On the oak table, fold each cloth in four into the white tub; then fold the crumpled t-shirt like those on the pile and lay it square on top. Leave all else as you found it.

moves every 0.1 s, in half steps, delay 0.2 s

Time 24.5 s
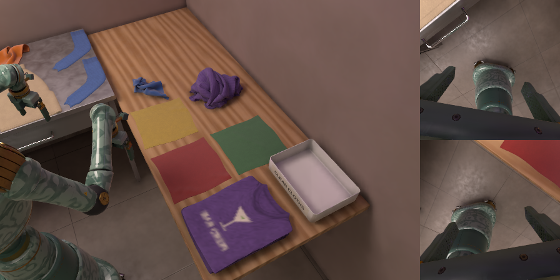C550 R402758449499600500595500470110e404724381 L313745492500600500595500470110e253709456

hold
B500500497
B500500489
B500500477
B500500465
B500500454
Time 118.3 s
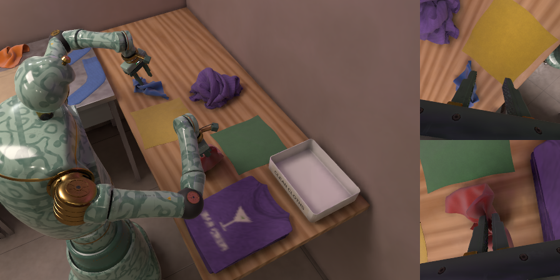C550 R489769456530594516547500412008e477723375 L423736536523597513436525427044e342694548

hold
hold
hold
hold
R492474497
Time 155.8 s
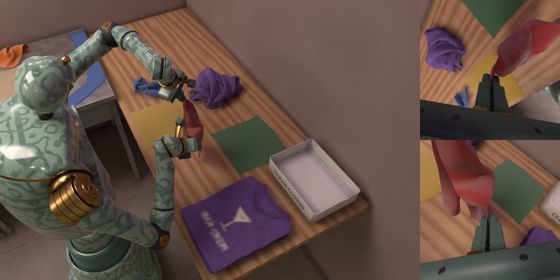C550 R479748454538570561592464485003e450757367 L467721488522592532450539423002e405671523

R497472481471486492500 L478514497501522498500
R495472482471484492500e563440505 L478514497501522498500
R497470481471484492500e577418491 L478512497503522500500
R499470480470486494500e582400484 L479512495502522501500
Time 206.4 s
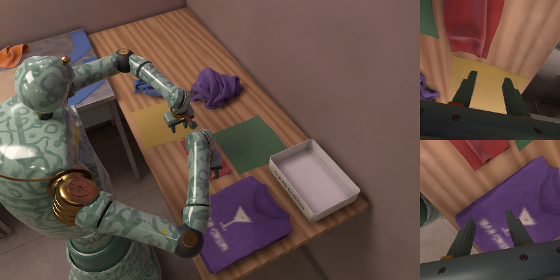C550 R490752417508599509599491506050e478718343 L460761485488597523412500453043e412698519

R501450418508536496500 L508476464513500506500
R501452418508534496500 L508476464513500506500
R501452418508536496500 L508476464513500506500
R501452418508536496500 L508478464513500506496
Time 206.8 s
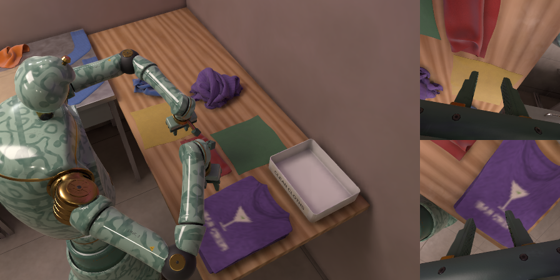C550 R491743402513598511598489483050e473709325 L462757479484594530412500453039e419692510

R501450418508536496500 L508476464511500505500
R501454425507532497500 L507478466510500507500
R499470453504520498500 L504486481507500505500
L500494493
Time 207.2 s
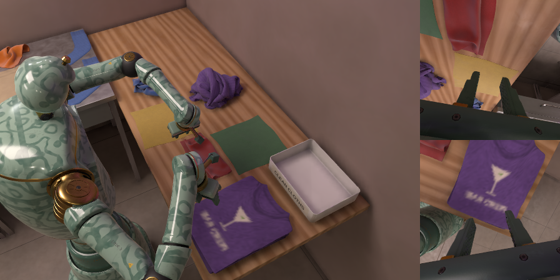C550 R492732383521597513588487455050e463699309 L464752470479590539412501453035e424686498

hold
R502500501
hold
hold
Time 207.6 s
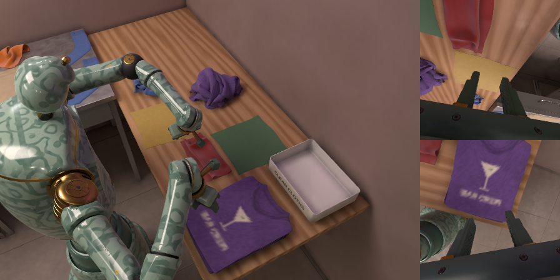C550 R492728377523597513584487447050e458696304 L465750467477588542412500453035e426685493

L500500500
B503497500
B508493500
B513488500
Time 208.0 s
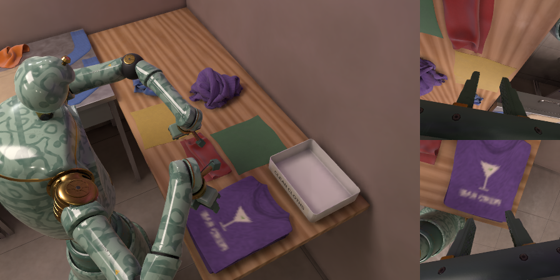C550 R492728377523597512584487447050e458696304 L465750467478588542412500453035e426685493

B517483500
B521479500
B523476500
B525475500
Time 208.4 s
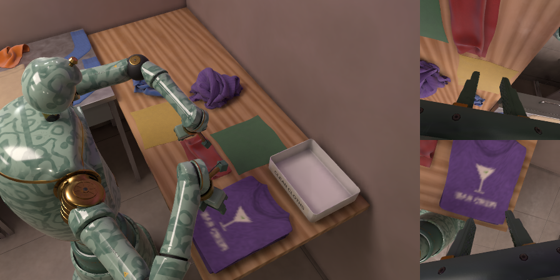C550 R497728375523597512584487447050e465696302 L470750466478588542412500453035e432685491

B525475500
B524477500
B521479500
B517483500
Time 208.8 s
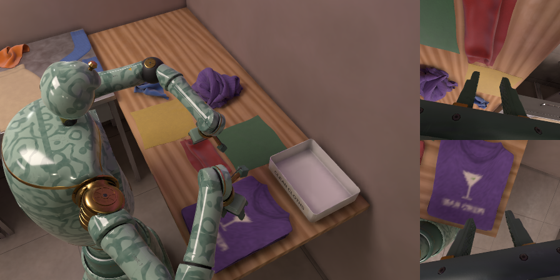C550 R512728370523597512584487447050e478696298 L485750461478588542412500453035e446685487

B512487500
B507492500
hold
hold
